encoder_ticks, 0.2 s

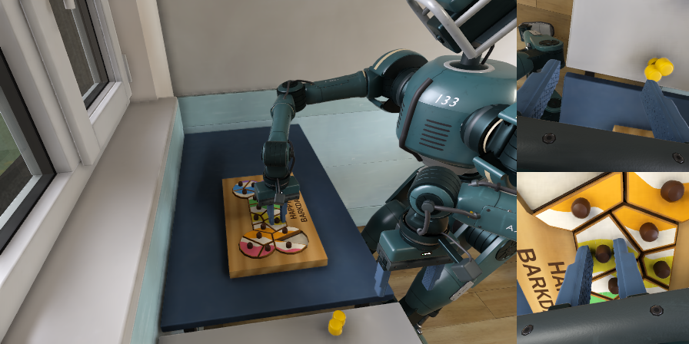R joints 82 19 -93 86 -97 84 157, 478 -40 47, 0 0 -100, 100 2 0, 22. L joints 102 77 -97 127 95 -92 -48, 347 313 154, 0 0 -100, 99 -12 0, 80. Torso joints 309. Base. Camera 679 622 656, -19 -82 -55, -97 25 -4
2976,2261,992,3023,941,3002,3831,22,3209,2927,942,3489,3126,999,1505,80,309,0,0,2048

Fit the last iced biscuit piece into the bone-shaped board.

2976,2261,992,3023,941,3001,3831,29,3209,2927,942,3489,3126,999,1505,80,309,0,0,2048
